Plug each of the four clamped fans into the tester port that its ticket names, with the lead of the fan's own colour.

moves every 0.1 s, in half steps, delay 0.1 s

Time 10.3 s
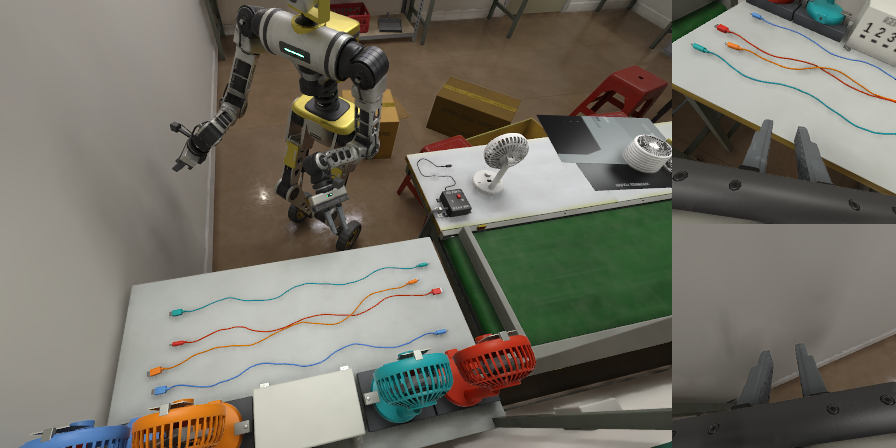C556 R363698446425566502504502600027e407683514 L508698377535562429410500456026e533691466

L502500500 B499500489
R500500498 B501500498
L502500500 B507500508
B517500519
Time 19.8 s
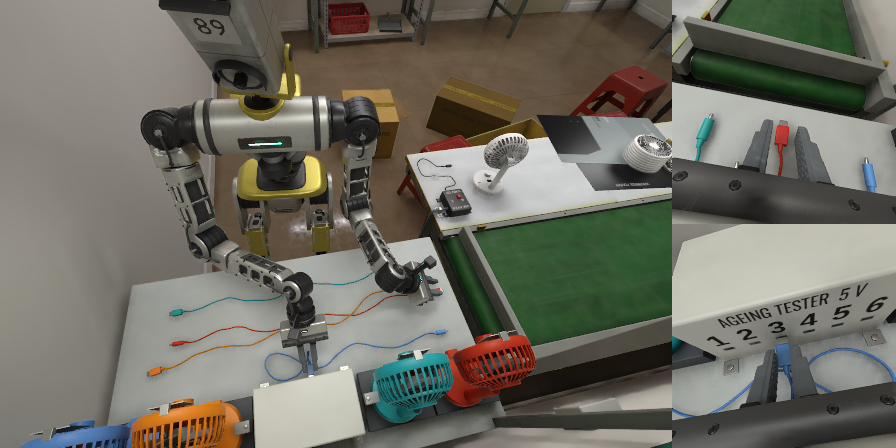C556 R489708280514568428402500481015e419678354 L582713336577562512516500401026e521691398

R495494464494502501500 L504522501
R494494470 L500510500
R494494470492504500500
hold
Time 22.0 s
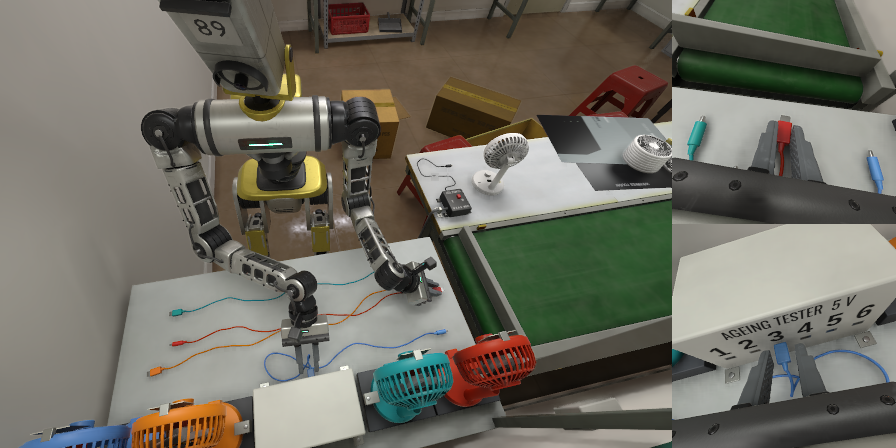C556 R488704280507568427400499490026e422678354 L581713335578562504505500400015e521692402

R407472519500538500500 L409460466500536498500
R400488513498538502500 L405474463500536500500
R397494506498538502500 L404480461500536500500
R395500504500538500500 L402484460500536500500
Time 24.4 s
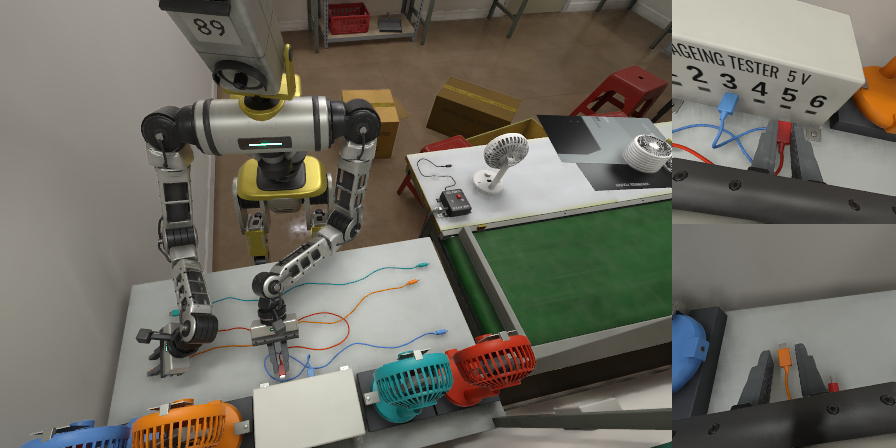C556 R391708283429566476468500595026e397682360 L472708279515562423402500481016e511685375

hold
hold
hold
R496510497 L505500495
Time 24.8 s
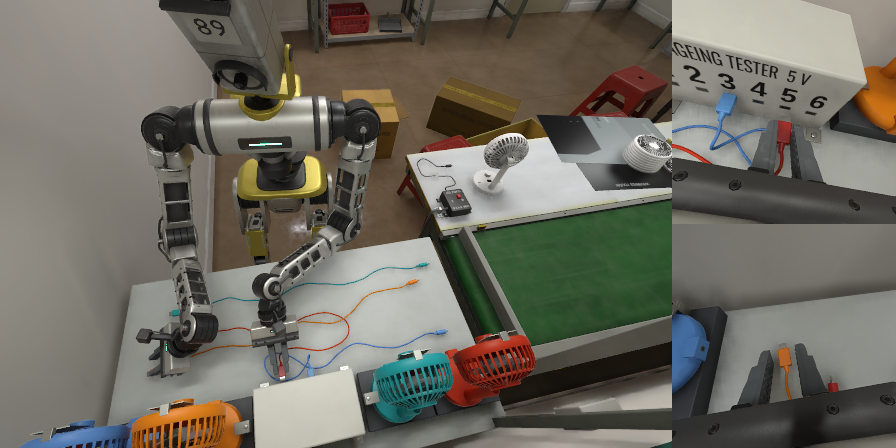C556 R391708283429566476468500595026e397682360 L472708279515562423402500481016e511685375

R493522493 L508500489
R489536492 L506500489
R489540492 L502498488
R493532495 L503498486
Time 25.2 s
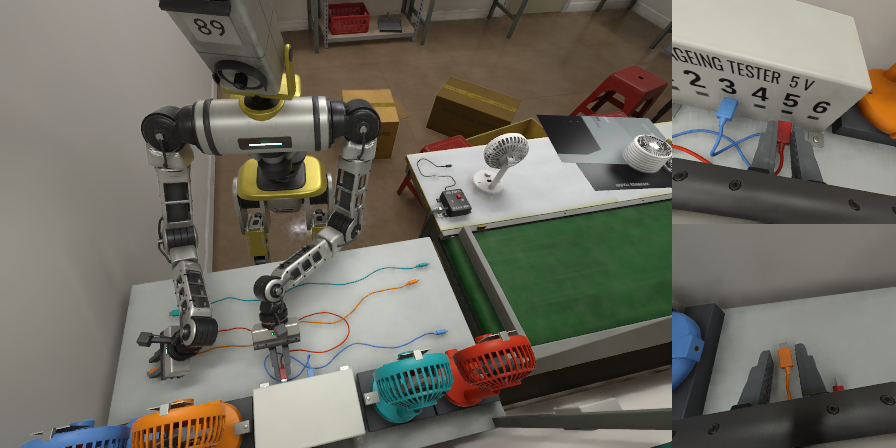C556 R389713282429566476468500595026e397682360 L473708278515562423402500481016e512685374

R498520498 L504498480
R500510498 L509496473496500499500
R500504500 L516492469492498498500
L516490472
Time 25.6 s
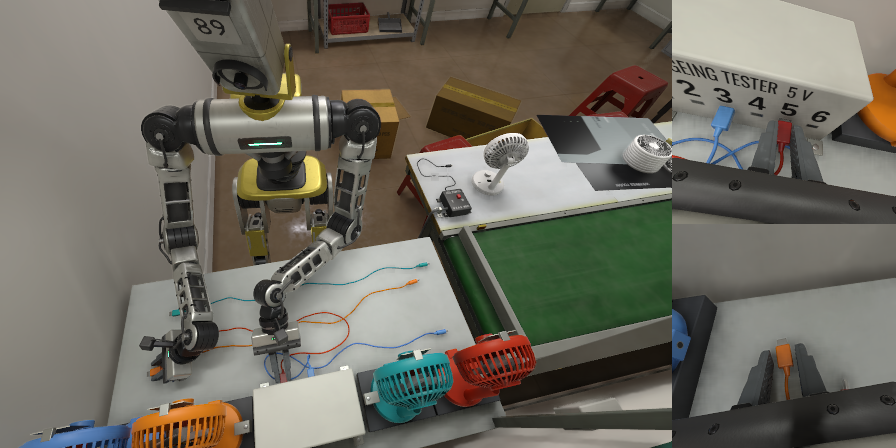C556 R388718281429566476468500595026e397682360 L473708274514562423402500481016e512684371

hold
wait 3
R500504498
hold
hold
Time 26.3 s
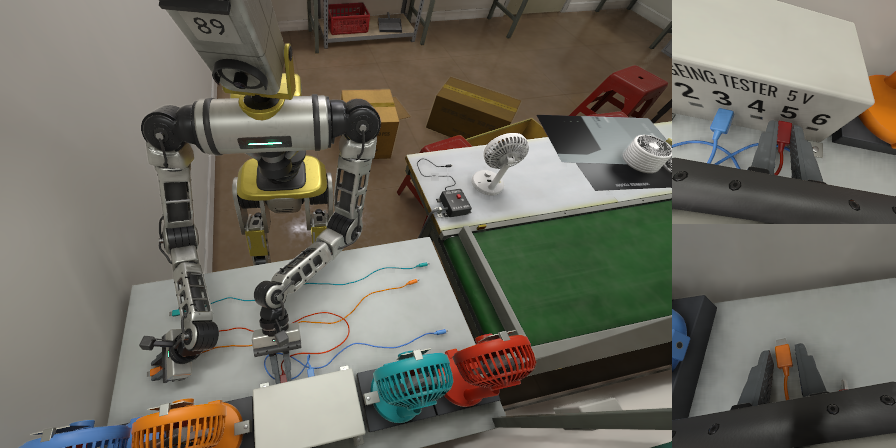C556 R388718281429566475468500595026e397682360 L473708274514562423402500481015e512683371

R501504496502498500473 L509496487496498497500
L502500500500500500500
L500500502
R500504500500500498500
hold
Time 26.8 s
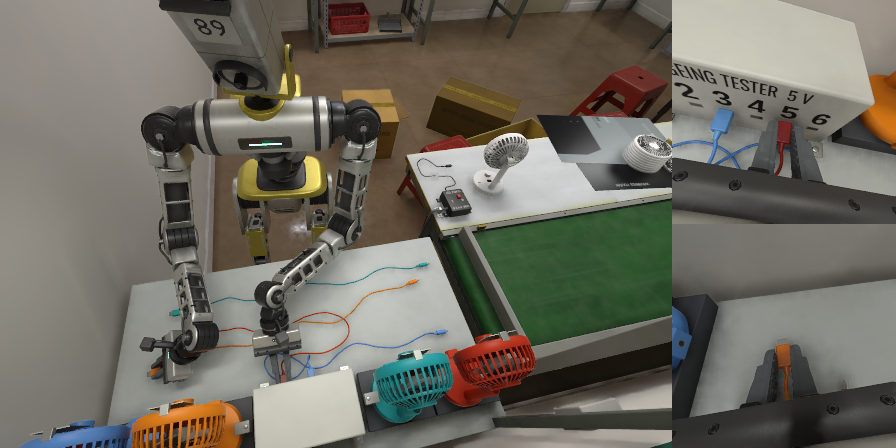C556 R389718281429566475467499594015e397682360 L473708274514562423402499482015e512683371

L502500502
hold
hold
L500500502500500498511
hold
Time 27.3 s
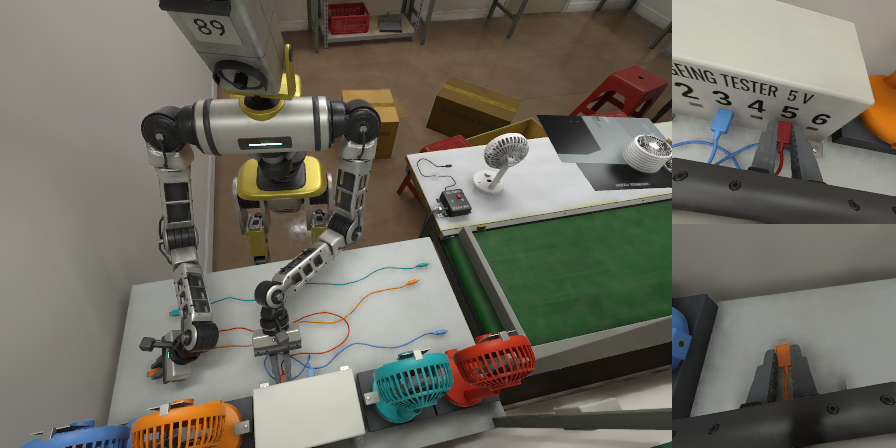C556 R389718281429566475467500594015e397682360 L473708274514562423402499482015e512684371

hold
hold
R500496500500496500500 L501492504500494500500
R502482500500486500500 L502476511500484500500
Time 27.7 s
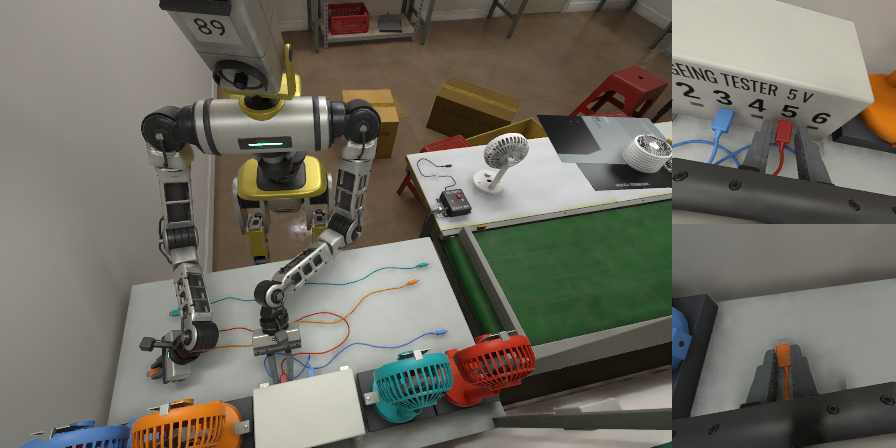C556 R389718281429566475467500594015e397682360 L474708275515562423402500481026e512684371

R512462502500476500500 L513460527502476502500
R529444506500468500500 L533452549500468502500
R549442508500464500500 L554460566500462500500
R568454509500464500500 L568472570502462500500
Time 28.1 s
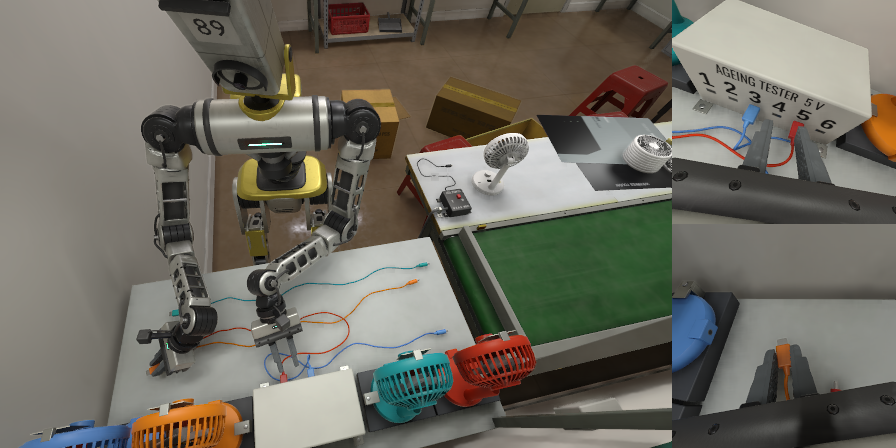C556 R393708281436566462449500586015e393683363 L478699282529562427407499462026e509684373

R577468511500464500500 L578486568502462500500
R582478510500464500500 L583494567500460498500
R582484508500464500500 L583498565500460498500
R584488508500464500500 L583502563500462500500
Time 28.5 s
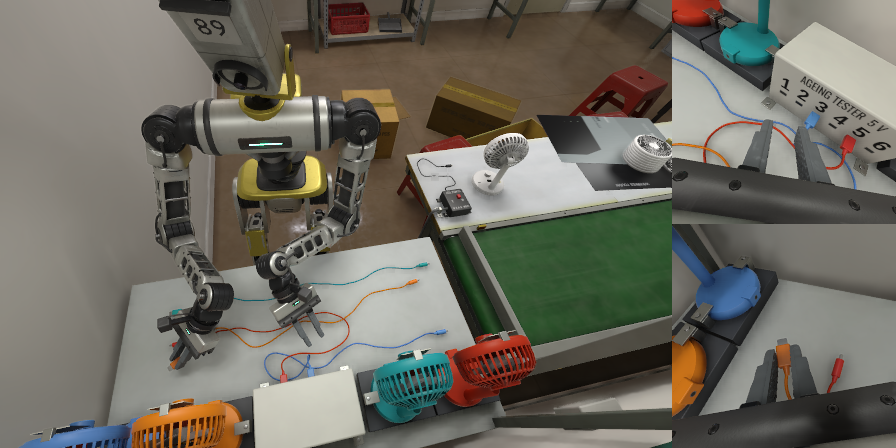C556 R410702284448566446427500569015e392684366 L495696297548563439422499438026e511688381

R584490508500462500500 L585504564502462500500
R584494506500462500500e515504505 L585506564502460500500
R585498504500464500500 L586508562500460500500
R587500505500464498500 L586510560500462498500
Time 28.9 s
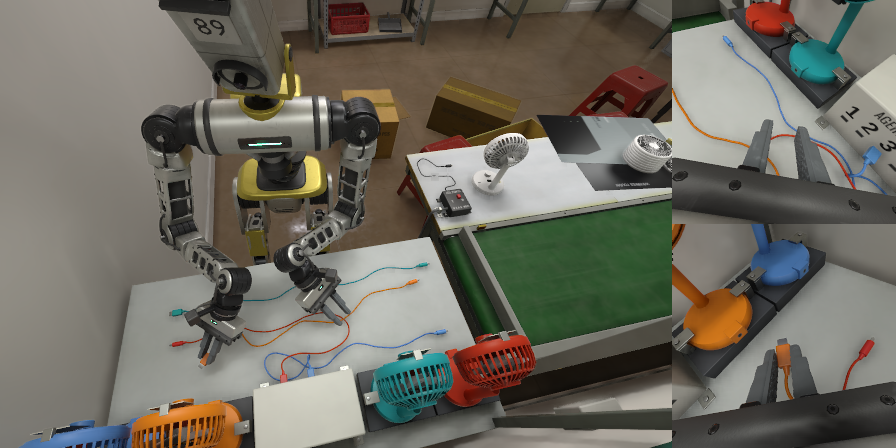C556 R428700285465566434411499546015e394685366 L513697311563564455443499418026e516690389

R585502502500464498500 L584512559502462500500e506506540
R584504498500462500500 L584512559502462500500e496506542
R583508494500462500500 L584512559500462500500e492504541
R583514490500464500500 L585514557500462500500e489502537
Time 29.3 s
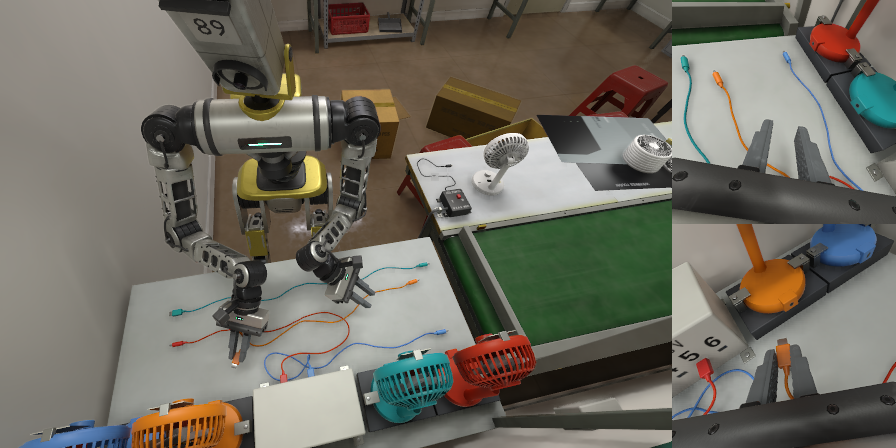C556 R447701285485566427402499520015e398685365 L532699324573564475468499405026e518691398

R577522480500464498500 L585516555502462500500e490500531
R565528470500462498500 L585518555502462500500e487500524
R545528466500466500500 L583522555500462498500e488500518
R522524472500472500500 L580524550500462498500e488500508
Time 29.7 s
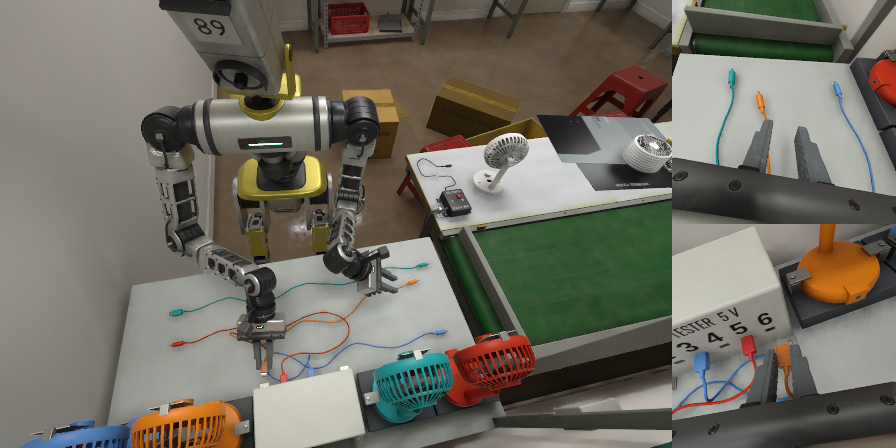C556 R462706280505567426400500493015e400683361 L550703336576565497496500400026e516691405

R508514481500480498500 L565524541500466500500e491500496
L544520525500472500500
L522512512500480500500
L507506503
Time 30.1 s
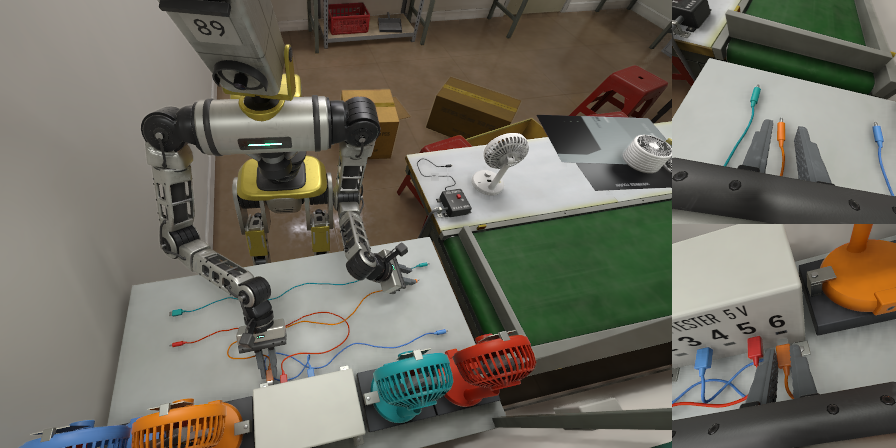C556 R464708277515567427402500481015e398681358 L563708344575564515520500402026e514692405

hold
hold
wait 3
R500500502
hold
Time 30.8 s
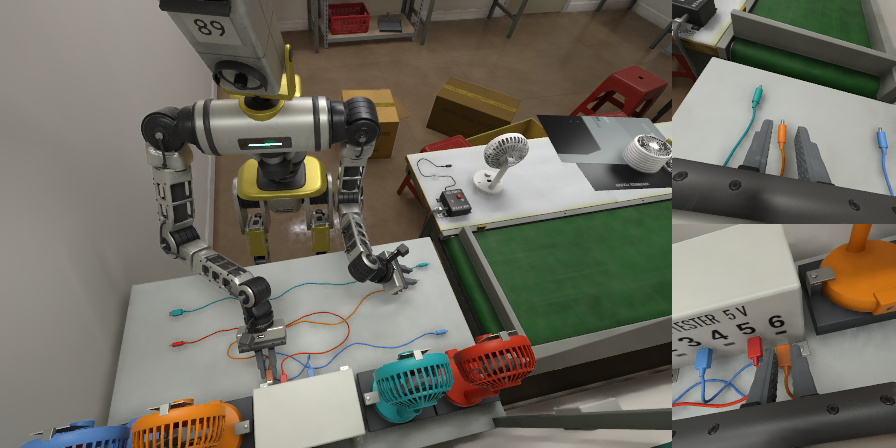C556 R464708277514567427402500481015e398682358 L563708344575564517522500402026e514692404

hold
hold
R501498494 L506510501
R503498486 L512524500
R504498480 L514536501
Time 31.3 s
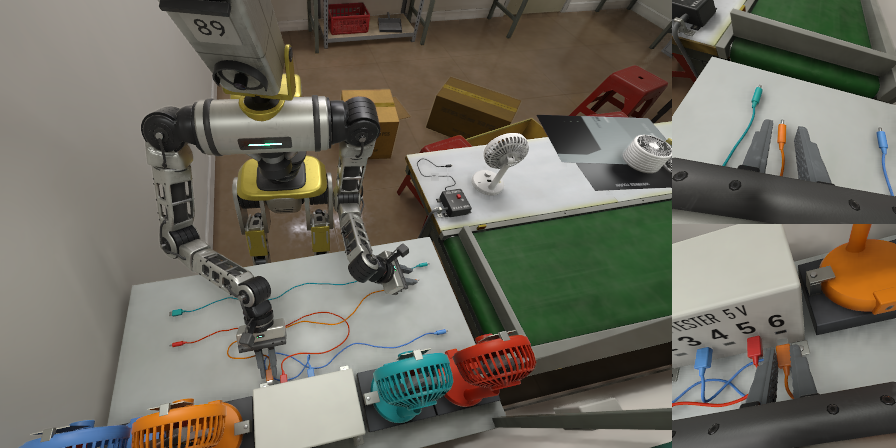C556 R464708277514567427402500481015e398681358 L564709344575564517522500402026e514692404

R504498478 L512540500
R499494471496500501500 L508532500
R497492465492502500500 L504520499500500502500
R496490471 L500510500
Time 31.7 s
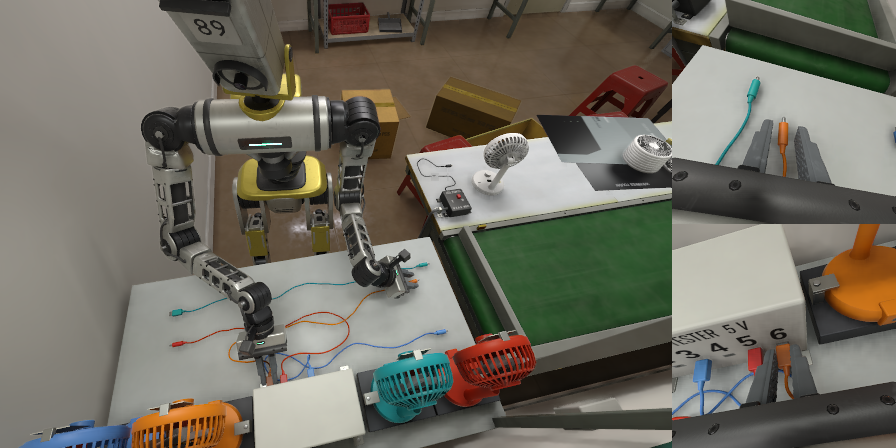C556 R465708273514567427402500481015e399680355 L566716344575564517522500402026e515692405

hold
L500502498502500500500
hold
R495492475 L500502498500500500473
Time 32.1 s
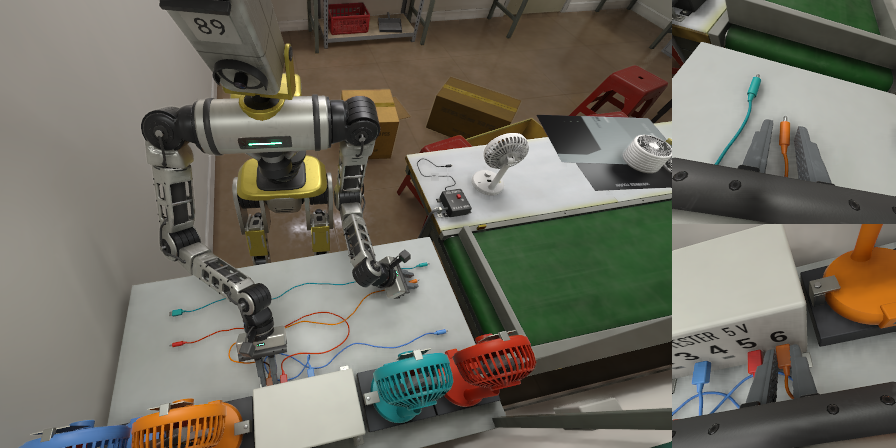C556 R465708273514567427402500481015e400680355 L566717344574565517522500403026e515692405

R498494487494502499500
R500498500498500502500
R499498504500500502500
hold
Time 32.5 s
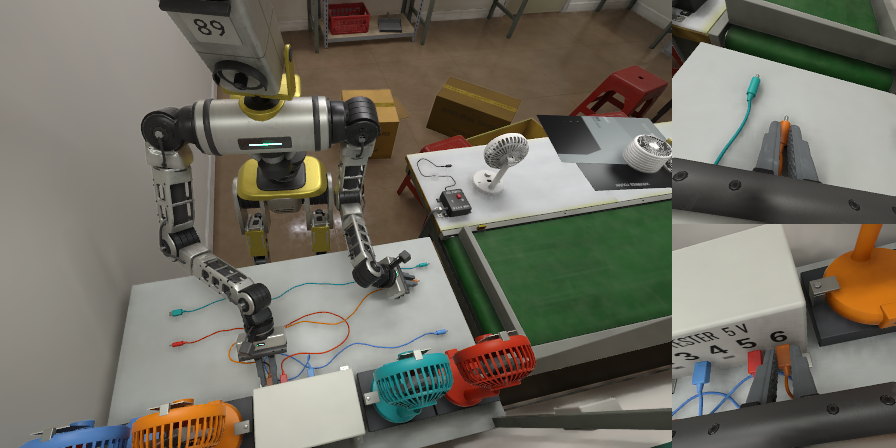C556 R465708273514567427402500481015e399680355 L566717344574565517522500403010e515692405

hold
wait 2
R499500504500500500511
hold
R500500502
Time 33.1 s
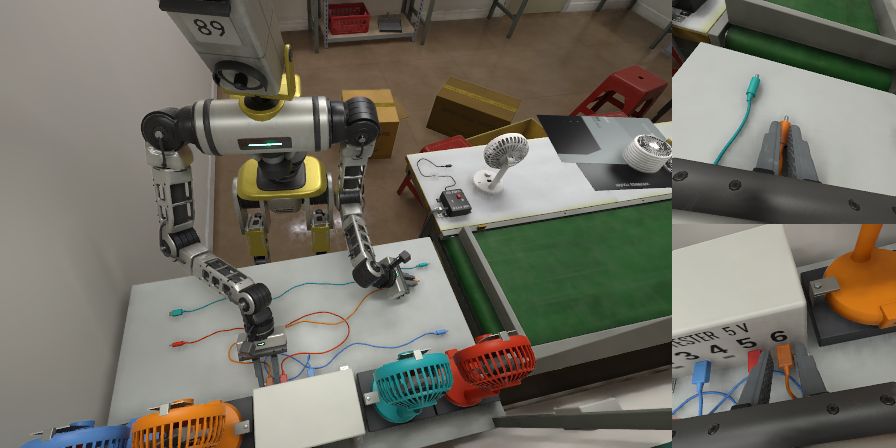C556 R465708273514567427402499481026e399680355 L566717344574565517522500403010e515692405

hold
R499490504500504500500 L498492500500504502500
R498472512500510500500 L494472497497512504500
R481456527498516500500 L474454489493522505500
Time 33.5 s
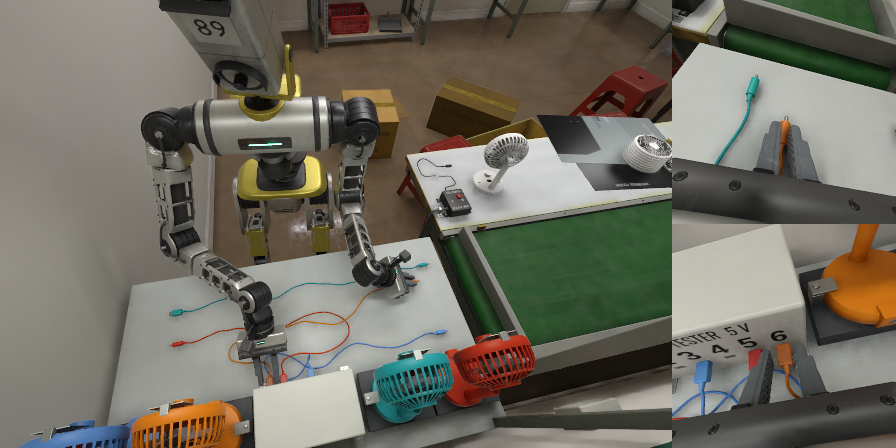C556 R465707273513567427402499482026e399680355 L566717344574565516521500402010e515692406

R457444545498520500500 L438446474491530504500
R430448556498522500500e466514536 L410450462491532506500e492498509
R412466556498524502500 L399462456491532506500e506498499
R400486554498526502500 L397476453489534506500e522500490
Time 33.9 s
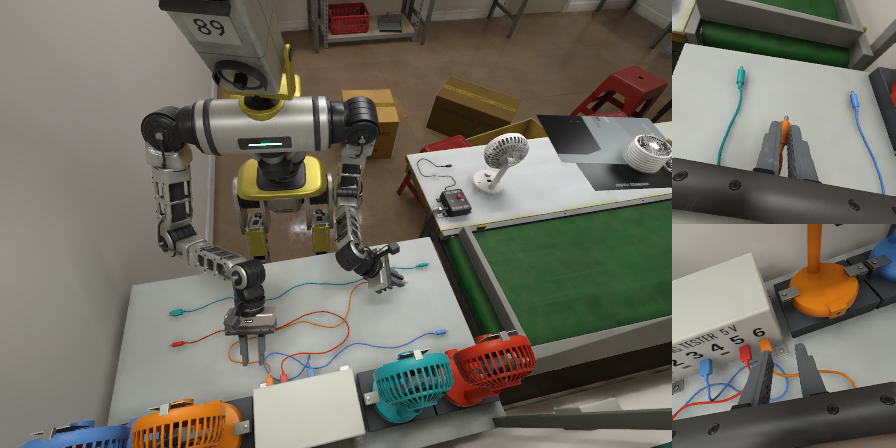C556 R454696284502566424400500497026e396682360 L551705338572569494498493400010e514691409

R396496551496526501500 L395484453489534506500e530502479
R395504547496524501500 L393486453490534508500e527502468
R394508544498524502500 L393488451490534508500e518500461
R392512544498524500500 L393492451490534508500e508498459
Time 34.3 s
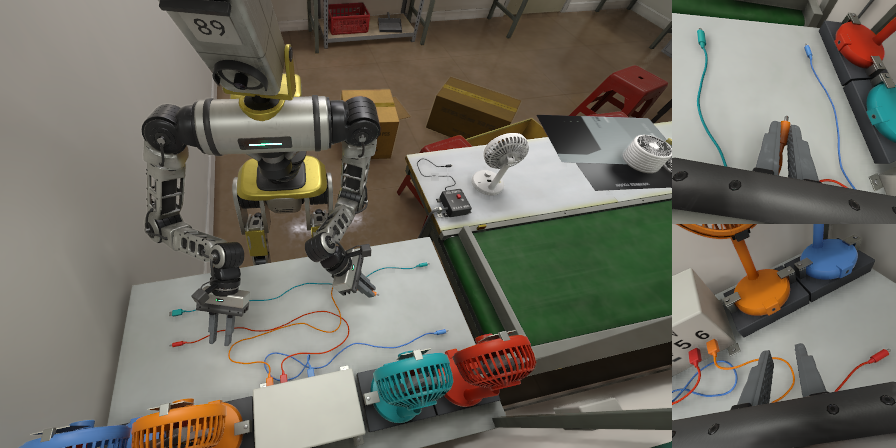C556 R432695295488564424401499515026e382683371 L528701328564571471473485405010e519691405

R392514542498526500500 L393494451491534506500e500498457
R395514539498526502500 L394496449491534506500e494496456
R399516537498524502500 L392496448490534508500e495494452
R416514533498522502500 L392498448490534508500e493492450
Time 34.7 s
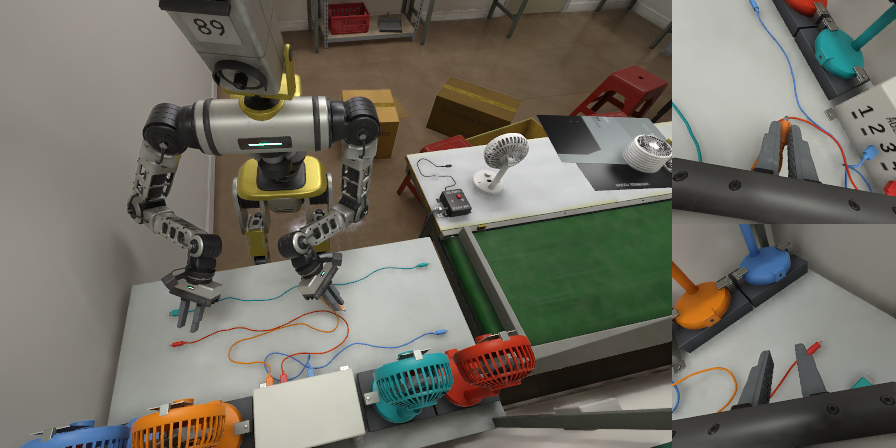C556 R408698304474562426406500534026e368679384 L505700317551571451451477416010e519691396

R443510521498518502500 L394498449488534508500
R469506510498514500500 L394500447488534508500e480490457
R487502504500506500500 L394500447490534508500e480488457
L395502445490534508500
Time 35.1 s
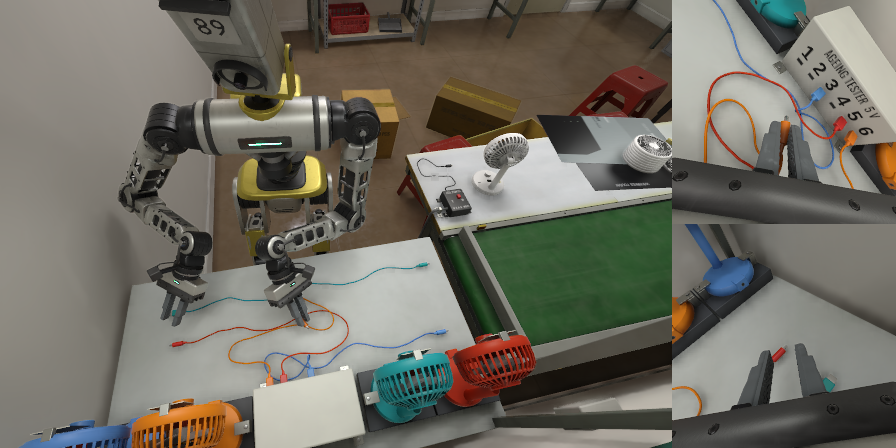C556 R398700308465561429410500544026e361675392 L482700306533568435433468433010e516689386

L395504445490534508500
L395504443488536508500
L395506441488536508500e486476444
L398508439490534508500e485472440
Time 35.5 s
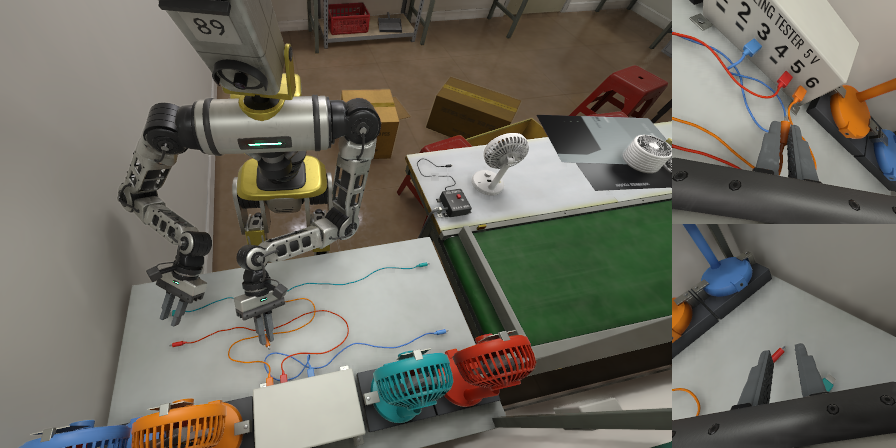C556 R397700308465561429410500544026e361675392 L459701294512564424421460454010e510686377

L402512436490534508500
L407518433491532506500
L418524427493528507500
L442526434495518505500
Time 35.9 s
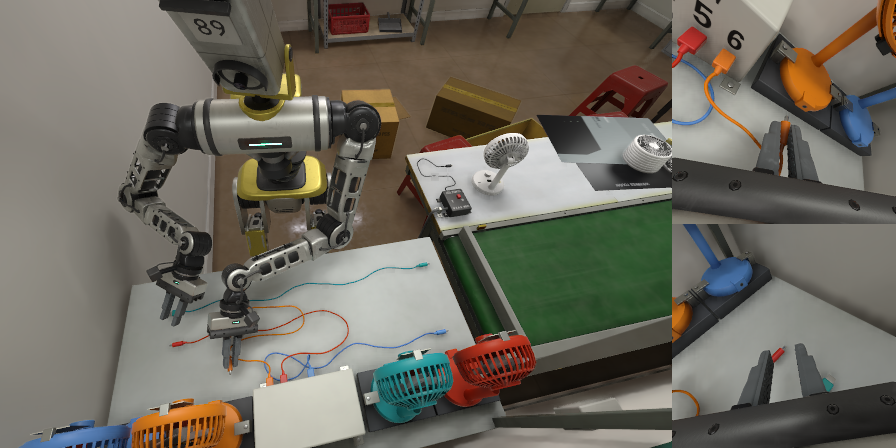C556 R397700308465561429410500544026e361675392 L440703282492559420415455475010e504679366

L473522452497508504500
L493516472
hold
hold
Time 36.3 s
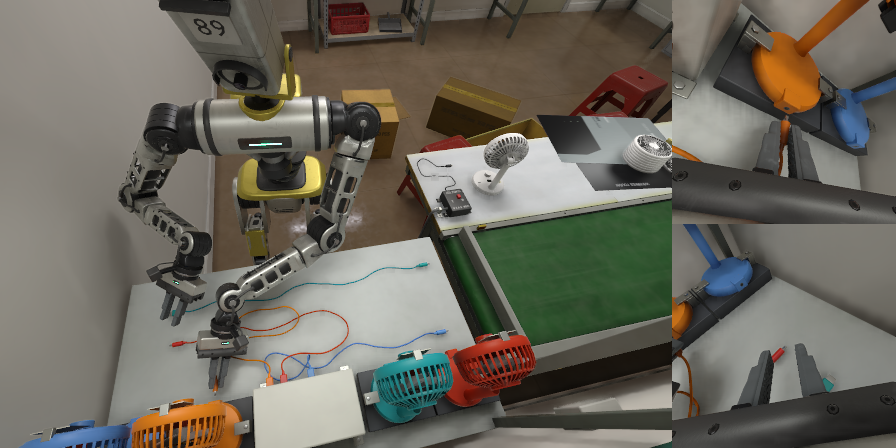C556 R397700308465561429410500544026e361675392 L432708271484557419414452483010e498673360

hold
hold
hold
L502502492
L503502484
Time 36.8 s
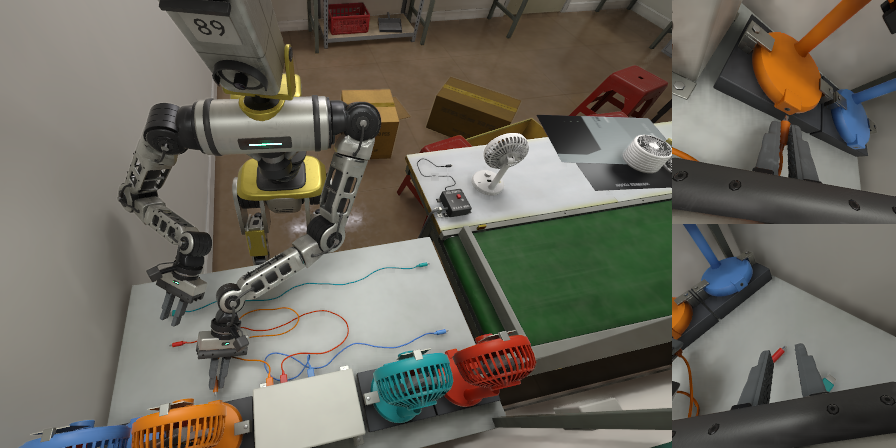C556 R397700308465561429410500544026e361675392 L433708271484557419414452483010e498673360

L504500480
L505500476
L512502472498498498500
L518506469
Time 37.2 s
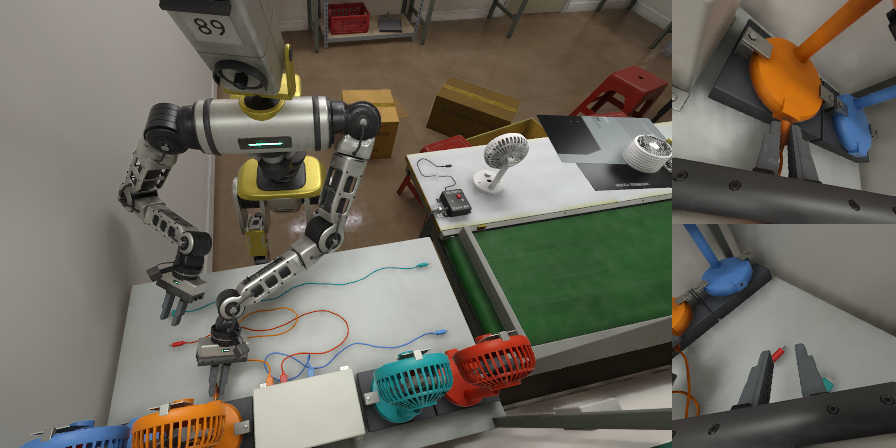C556 R397699308465561429410500544026e361675392 L433708267484557419414452483010e497671358

L517506475498496498500
L517506475
hold
hold
L509504487498498498500
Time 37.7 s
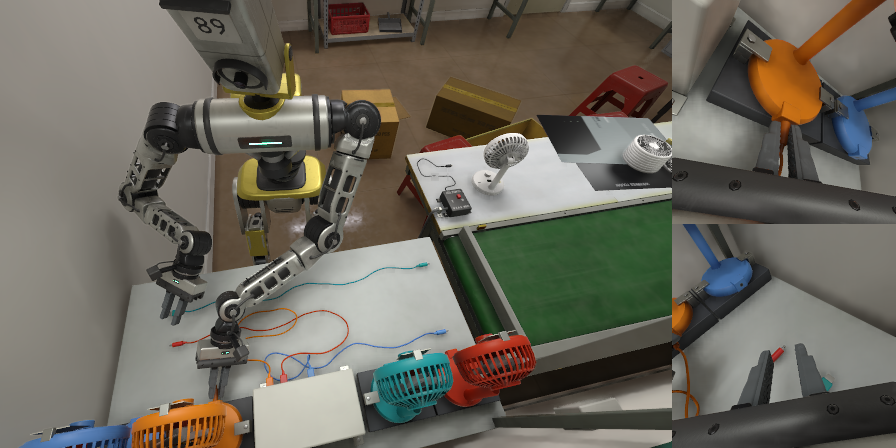C556 R397699308465561429410500544026e361675392 L433708266484557420414452483010e497670357

L502500500500500500500
L502500502
hold
hold
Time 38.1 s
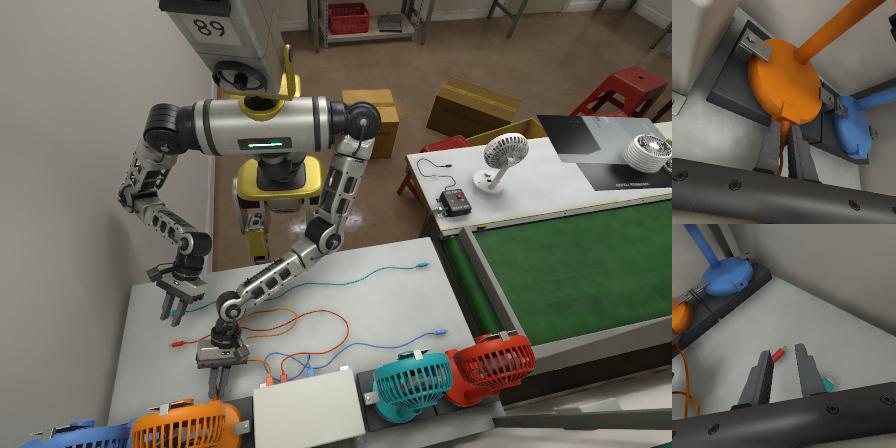C556 R397700308465561429410500544026e361675391 L433708266484557420414452483010e497671357

hold
L502500502500500498517
hold
hold
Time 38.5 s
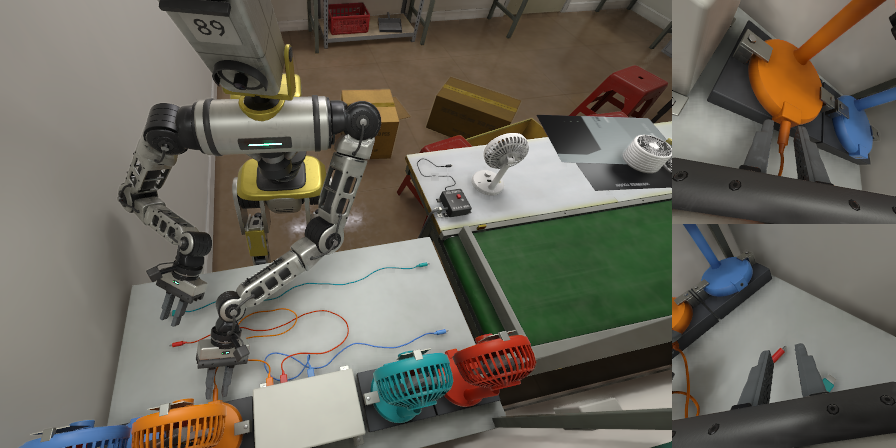C556 R397700308465561429410500544026e361675392 L434708266484558420414452483027e497671357

hold
R500500500500502500500 L500498500500498500500
R499502506500510500500 L499482506500496498500
R498506512500518498500 L503464517501494494500
R498510520502526498500 L523450539504492491500
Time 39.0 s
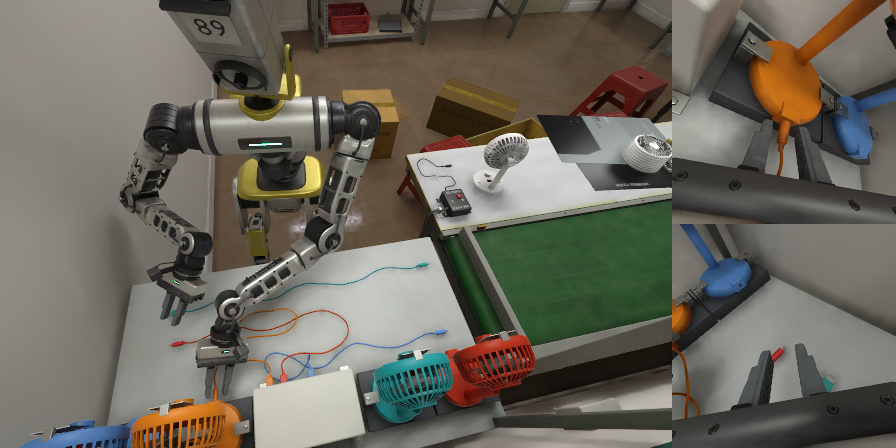C556 R397700308463561430412500547026e362676391 L434707267486558420414453482027e497671357

R497514526502534498500 L550448559504490489500
R496514530500536498500 L571460565505488487500
R494514529500534498500 L583476563505488487500
R493516527502534498500e553526510 L592488563505488487500
